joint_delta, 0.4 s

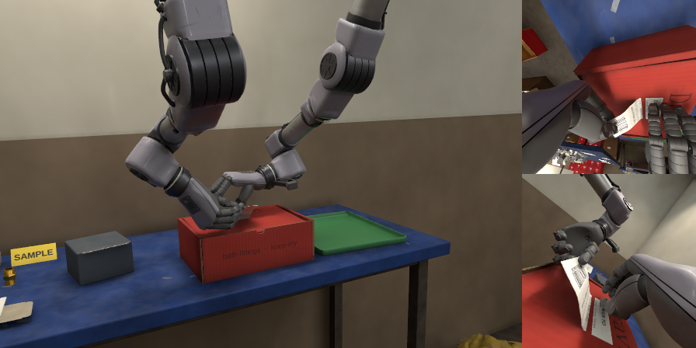R joints 17 -7 43 72 -78 -118, 377 33 118, 0 62 -79, 0 79 62, 9, tips 16 37 124, 22 61 125, 5 61 126, -12 61 122, -31 62 109. L joints -12 -8 88 41 -84 112, 299 30 139, 27 -95 -15, 47 -1 88, 0, tips 15 -38 125, 21 -51 126, 5 -53 125, -11 -48 121, -29 -49 109. Torso joints 734. Base. Camera -540 352 367, 89 -42 -16, -43 -90 -3

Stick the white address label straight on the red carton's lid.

R500501496500502497515t497485502i500500500m500500500r500500500l500500500 L499499501500499500521t500508500i502480499m500490500r499485501l497486501 B500500500
